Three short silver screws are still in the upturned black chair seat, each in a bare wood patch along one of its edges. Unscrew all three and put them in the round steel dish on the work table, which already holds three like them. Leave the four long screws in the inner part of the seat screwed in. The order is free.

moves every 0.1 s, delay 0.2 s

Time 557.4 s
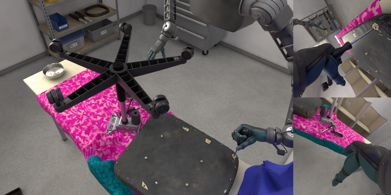C545 R517718560499600500420500440096t515488623i521606624m504606625r487607622e539616648 L591696383410521461534477409018t498500623i519466574m505467572r492472567e676648454

L500500499e509487490
L502501495500489500500e509493508
L504502490501474500500e508502531
L508503489501466500500e505507545
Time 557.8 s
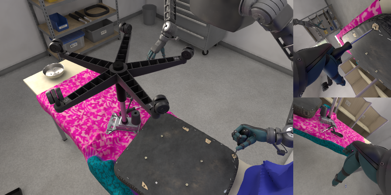C545 R517718560499600500420500440096t515488623i521606624m504606625r487607622e539616648 L591696383410521461534477409018t498500623i519466573m505467572r492472567e679644451

L510502488500465500500e501508548
L512502489500464500500
L513503491500464500500
L514503494499464500500
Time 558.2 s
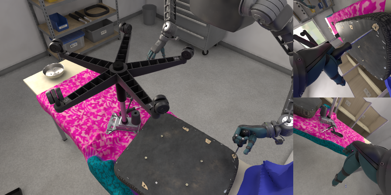C545 R517718560499600500420500440096t515488623i521606624m504606625r487607622e539616648 L594696377430522432564478427018t498500623i519466573m505467572r492471567e681645466

L515503495499464500500
L516503497499464500500
L516503498499464500500e507493493
L516503501499464499500e493508500
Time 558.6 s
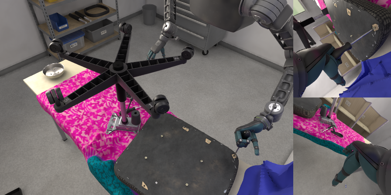C545 R517718560499600500420499440096t515488623i521606624m504606625r487607622e539616648 L602696372480523405594478475018t498500623i519466573m505467572r492471567e682644478

L515503504499464499500e477525515
L514503506498464499500e465535524
L514503507498464499500e456539525
L513504509499464499500e457534512
